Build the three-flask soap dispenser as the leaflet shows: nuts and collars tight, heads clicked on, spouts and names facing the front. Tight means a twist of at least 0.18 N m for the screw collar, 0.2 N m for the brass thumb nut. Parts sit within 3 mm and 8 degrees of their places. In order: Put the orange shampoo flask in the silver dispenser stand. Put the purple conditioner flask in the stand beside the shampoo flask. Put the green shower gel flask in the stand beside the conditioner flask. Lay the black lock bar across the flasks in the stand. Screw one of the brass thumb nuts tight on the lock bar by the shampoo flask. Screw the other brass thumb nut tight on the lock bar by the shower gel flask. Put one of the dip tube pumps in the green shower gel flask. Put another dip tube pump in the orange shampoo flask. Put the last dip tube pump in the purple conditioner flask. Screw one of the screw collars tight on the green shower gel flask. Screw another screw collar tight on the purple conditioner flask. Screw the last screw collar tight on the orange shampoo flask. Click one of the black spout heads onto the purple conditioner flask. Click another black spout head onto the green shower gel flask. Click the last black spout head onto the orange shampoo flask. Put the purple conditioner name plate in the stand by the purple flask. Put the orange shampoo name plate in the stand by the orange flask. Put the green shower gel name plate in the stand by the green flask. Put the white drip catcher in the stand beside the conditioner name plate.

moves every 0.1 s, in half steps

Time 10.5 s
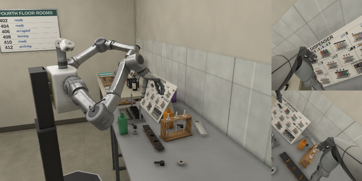C517 R521599548500600500588500548104t509490633i525612635m507613635r489613631e456603481 L515611678500600500412500452104t509510633i525388635m506387635r489387631e424542718

R496498501 L496498501
R496494501 L496494501
R498484501e502486500 L498484501e505490497
R498470501e502472500 L498472501e505476497
R496460501e500460500 L496460501e505466497
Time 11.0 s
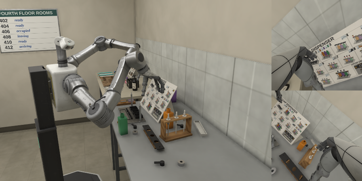C517 R521596548500600500588500548104t509490633i525612635m507613635r489613631e456600481 L515608678500600500412500452104t509510633i525388635m506387635r489387631e424539718

R496450501e502454500 L496452501e503462497
R496446501e504450501 L496446501e503460497
R496452501e502454500 L498452501e503462497
R498458501e500458500 L498458501e505464497
R498458500e502458500 L496458499e505464497
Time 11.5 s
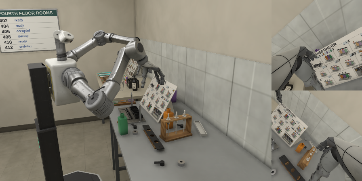C517 R521583548500600500588500548104t509490633i525612635m507613635r489613631e457588481 L515595678500600500412500452104t509510633i525388635m506387635r489387631e424527718

R496458499e500460500 L496460499e505464497
R496458501e500460500 L496458501e505464497
R496456501e502458500 L496456501e504464499
R496456501e502458500 L496458501e505464497
R496458501e502458500 L498460501e505464497
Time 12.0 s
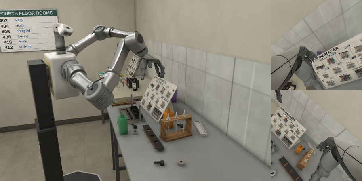C517 R521572548500600500588500548104t509490633i525612635m507613635r489613631e457577481 L515584678500600500412500452104t509510633i525388635m506387635r489387631e424517718

R498460501e500460500 L498460501e505464497
R498458501e500458500 L498458501e505462497
R496456501e500456500 L496456501e505462497
R496458501e500458500 L496458501e505462497
R496464501e500464500 L496466501e507466498
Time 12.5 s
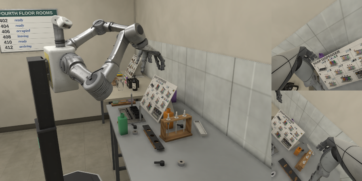C517 R521561548500600500588500548104t509490633i525612635m507613635r489613631e457566481 L515573678500600500412500452104t509510633i525388635m506387635r489387631e424505718

R496478501e498476500 L496478501e507476498
hold
hold
hold
hold
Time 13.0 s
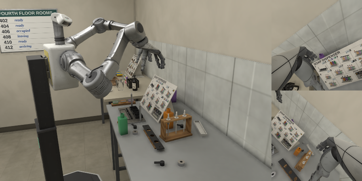C517 R521560548500600500588500548104t509490633i525612635m507613635r489613631e456563481 L515572678499600500412500452104t509510633i525388635m506387635r489387631e424502718

L496496501
B501500501
R496496501 B508500508
B520500520
B531501531
B540501539
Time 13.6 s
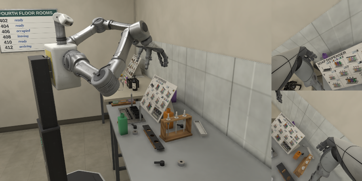C517 R527559556501600501586499552104t509490633i525612635m507613635r489613631e469563490 L516571686500600501414500449104t509510633i525388635m506387635r489387631e425502725

B545502544
B545502545
B541502542
B534501535
B523500524
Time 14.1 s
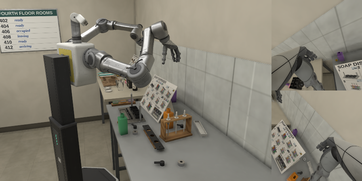C517 R553560597500600500577500564104t509490633i525612635m507613635r489613631e504564519 L522572723499600500423499436104t509510633i525388635m506387635r489387631e424502745

B511500512
hold
hold
hold
hold
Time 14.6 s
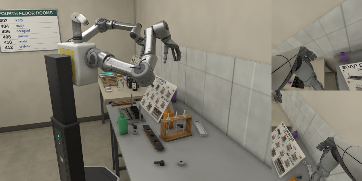C517 R556559603500600500575500567104t509490633i525612635m507613635r489613631e508564524 L521571728500600500425500433104t509510633i525388635m506387635r489387631e424502748

hold
hold
hold
hold
hold
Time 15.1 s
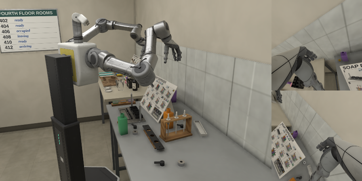C517 R557560604500600500575500567104t509490633i525612635m507613635r489613631e508563524 L522572729500600500425500433104t509510633i525388635m506387635r489387631e424502748

R495520497500502500500t500501500i500499500m500499500r500499500
R495548497500504500500t501504501i500496501m500495500r500496500
R492576492500508500500t501506501i500495501r500495500 L498500501
R491594487500510500500t501506500i500494500m500495500r500495500
R490608483500512500500m500495500r500495500
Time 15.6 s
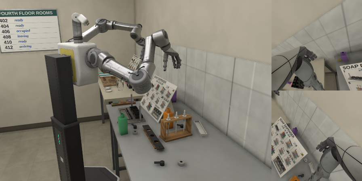C517 R556572603500600500577500563097t509495634i525608636m507608635r489609631e503575522 L522572730500600500425500433104t509510633i525388635m506387635r489387631e424502748

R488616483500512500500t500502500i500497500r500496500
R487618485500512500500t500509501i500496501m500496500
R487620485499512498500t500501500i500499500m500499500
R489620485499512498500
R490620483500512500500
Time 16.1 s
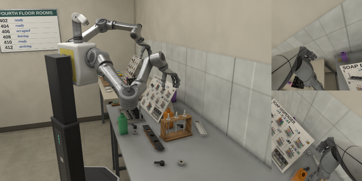C517 R554607598500600500585500553086t510500634i525603636m506603635r489604631e487596519 L521572729500600500425500433104t509510633i525388635m506387635r489387631e424502748

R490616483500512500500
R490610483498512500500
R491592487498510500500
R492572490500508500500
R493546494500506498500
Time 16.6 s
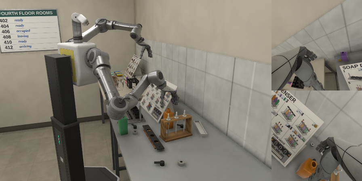C517 R552634594499600500589501545088t510499634i525603636m506603635r489604631e472610521 L522572729500600500425500433104t509510633i525388635m506387635r489387631e424502748

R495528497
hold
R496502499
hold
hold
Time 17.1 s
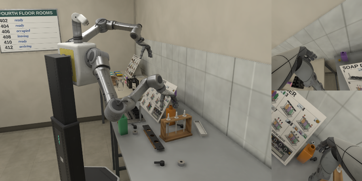C517 R552638593500600500590500544088t510499634i525603636m506603635r489604631e469612521 L522572729500600500425500433104t509510633i525388635m506387635r489387631e424502748

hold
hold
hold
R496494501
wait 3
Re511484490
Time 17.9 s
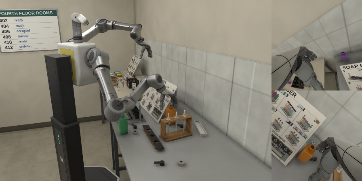C517 R552638593500600500590500544088t510499634i525603636m506603635r489604631e469612521 L522572729500600500425500433104t509510633i525388635m506387635r489387631e424502748

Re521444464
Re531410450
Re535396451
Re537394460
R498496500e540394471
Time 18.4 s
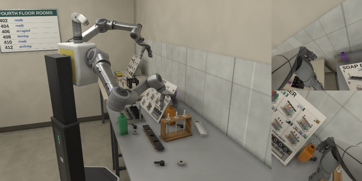C517 R552638593500600500590500544088t510499634i525603636m506603635r489604631e476590510 L522572729500600500425500433104t509510633i525388635m506387635r489387631e424502748

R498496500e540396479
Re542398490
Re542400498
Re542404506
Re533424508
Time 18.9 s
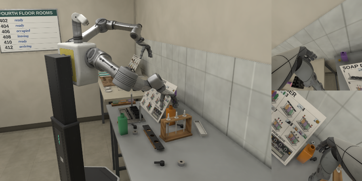C517 R552638593500600500590500544088t510499634i525603636m506603635r489604631e487562507 L522572729500600500425500433104t509510633i525388635m506387635r489387631e424502748

hold
hold
hold
R518496511500502500500
R535494523
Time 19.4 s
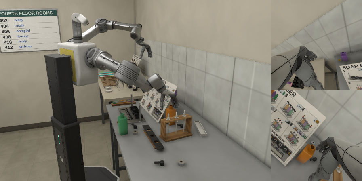C517 R553638594500600500590500543088t510499634i525603636m506603635r489604631e490558509 L521572729500600500425500433104t509510633i525388635m506387635r489387631e424502748

R521484532500504500500
R493478535500508500500e528500519
R492490541
R507506545500504500500
R513514538500502500500
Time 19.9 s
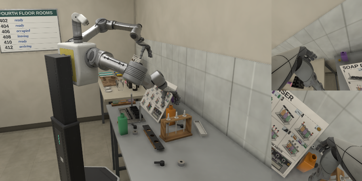C517 R556636604500600500592500539088t510499634i525603636m506603635r489604631e499561515 L521572729500600500425500433104t509510633i525388635m506387635r489387631e424502748

R512510526
R505504512
hold
hold
hold
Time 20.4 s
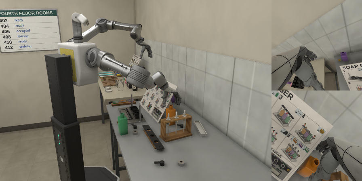C517 R559638608500600500592500539088t510499634i525603636m506603635r489604631e501565518 L522572729500600500425500433104t509510633i525388635m506387635r489387631e424502748

hold
R498518501t501504500i500497500m500496500r500496500
R496538501t501505500i500495500m500495500r500495500
R496548501t501505500m500495500r500495500
R496544501500498498500t501505500i500495500m500495500r500495500
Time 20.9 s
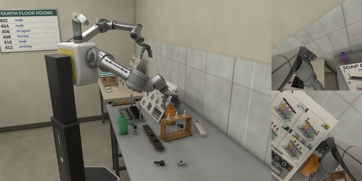C517 R558645608499600500592501539079t511503634i525599636m506599635r489600631e500572518 L522572729500600500425500433104t509510633i525388635m506387635r489387631e424502748

R496534499t501505500i500495500m500495500r500495500
R496522499t501505500i500495500m500495500r500495500
Rt501505500i500495500m500495500r500495500
Rt501505500i500495500m500495500r500495500
R498498500t501505500i500495500m500495500r500495500
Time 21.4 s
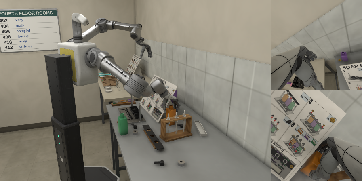C517 R558650608500600500592500540064t512511634i525591635m506591635r489592631e499578519 L522572729500600500425500433104t509510633i525388635m506387635r489387631e424502748

Rt501505500i500495500m500495500r500495500
Rt501504500i500495500m500495500r500495500
Rt501504500i500495500m500495500r500495500
Rt501504500i500495500m500495500r500495500
Rt501504501i500495500m500495500r500495500
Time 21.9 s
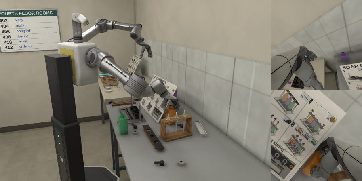C517 R558651608500600500592500540051t513517634i525584636m506584635r489584631e499578519 L522572729500600500425500433104t509510633i525388635m506387635r489387631e424502748

Rt500499500i500495500m500495500r500495500
Rt500506500i500497500m500499500r500495500
Rt501519497i499492499m500497499r500498500
Rt503532493i499487497m500495498r500497499
Rt503533492i499485497m500492498r500496499
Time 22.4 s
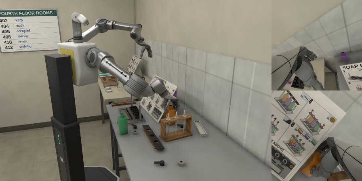C517 R558651608500600500592500540047t513518634i525581636m506582635r489582632e499578519 L522572729500600500425500433104t509510633i525388635m506387635r489387631e424502748

Rt503533491i499481495m500489497
Rt503532492i499481496
Rt503532492
Rt503533491
Rt503533491
Rt503533491
R496494501t503533491
R496476499t503533492
R494460492t503533492
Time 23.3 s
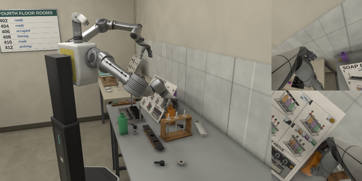C517 R558649608500600500592500540046t513519634i525581635m507581635r489582631e499576519 L522572729500600500425500433104t509510633i525388635m506387635r489387631e424502748

R480464472t503533491e493446480
R468472455t503533491
R470462455t503533491
R477440468t503533491
R487414485t503533491
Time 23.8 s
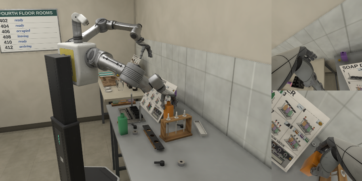C517 R553638599501600501592499540046t513519634i525581635m507581635r489582631e494559511 L521572729500600500425500433104t509510633i525388635m506387635r489387631e424502748

R495396497t503533491
R498388501t503533491
R498386501t503533491
R496388501t503533491
R496398499t503533491e492496498
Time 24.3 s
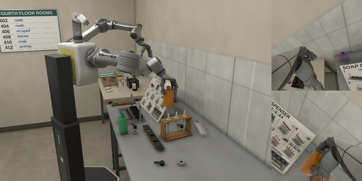C517 R552610599500600501592499540046t513519634i525581635m507581635r489582631e489545508 L521572729500600500425499433104t509510633i525388635m506387635r489387631e424502748

R498416500t503533491e497514495
R498436500t503533491e503510503
R498454501t503533491e507498506
R496472501t503533491e507494506
R498482501t503533491e507494506
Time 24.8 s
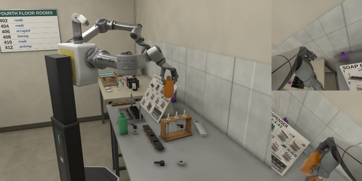C517 R552595599500600500592500540046t513519634i525581635m507581635r489582631e488547508 L522572729500600500425500433104t509510633i525388635m506387635r489387631e424502748

Rt503533491e505496503
Rt503533491
Rt503533491
Rt503533491
Rt503533491i498482496
R496498501t503533491
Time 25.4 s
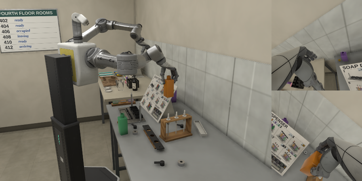C517 R553594598500600500592500540046t513519634i525581635m507581635r489582631e488547508 L522572729500600500425500433104t509510633i525388635m506387635r489387631e424502748

R494500501500498500500t503533491
R494506501500496500500t503533491e503514503
R492514500500492500500t503533491m500490498e500528498
R491522502500488500500t503533491e500536500
R489528503500484500500t503533491e498544500
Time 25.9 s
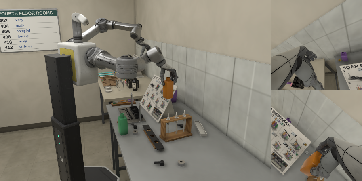C517 R552598599500600500589500545046t513519634i525581635m507582635r489582631e488552507 L522572729500600500425500433104t509510633i525388635m506387635r489387631e424502748

R484538508500478500500t503533491e496562501
R478546515500470500500t503533491e495578505
R473554526500462500500t503533491e497586512
R468560539502452500500t503533491e500594518
R459562556502442500500t503533491e508586527
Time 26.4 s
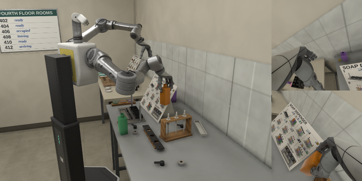C517 R546611604500600499571500570046t513519634i525581635m507582636r489582631e486573509 L521572729500600500425500433104t509510633i525388635m506387635r489387631e424502748

R452562570502434500500t503533491e522568534
R444558585502424500500t503533491e541550543
R440550594502418500500t503533491e559534554
R439540596502418500500t502533491e570522560
R441528588502422500500t502533491e574512566
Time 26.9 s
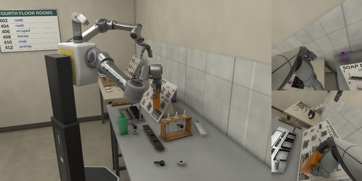C517 R532627627500600499510501600046t513519634i525581635m507582636r489582631e498585521 L522572729500600500425500433104t509510633i525388635m506387635r489387631e424502748

R441518580502426500500t502533491
R445510573502430500500t502533491
R444506569501434502500t502533491e569502579
R445502565501436502500t502533491e568496583
R446498561502436500500t502533491e564494590
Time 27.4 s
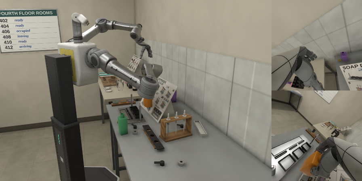C517 R517631646501600500447501585046t513519634i525581635m507582636r489582631e516587541 L522572729500600500425500433104t509510633i525388635m506387635r489387631e424502748

R447496555500436500500t502533491e560492591
R448494551500438502500t502533491e555488594
R449492547500438502500t502533491e551486595
R453490542500440500500t502533491e547478594
R456490536500444500500t502533491e541472591
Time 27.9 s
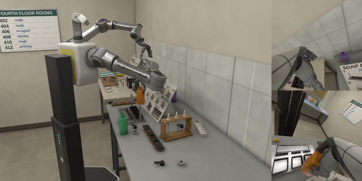C517 R505630659501600500411501547046t513519634i525581635m507582636r489582631e530583566 L522572729500600500425500433104t509510633i525388635m506387635r489387631e424502747

R457490531500446502500t502533491e535470585
R461490525500448502500t502533491e529468581
R466490520500454500500t502533491e523468574
R471490516500460500500t502533491e518466568
R476490513500464500500t502533491e514468559
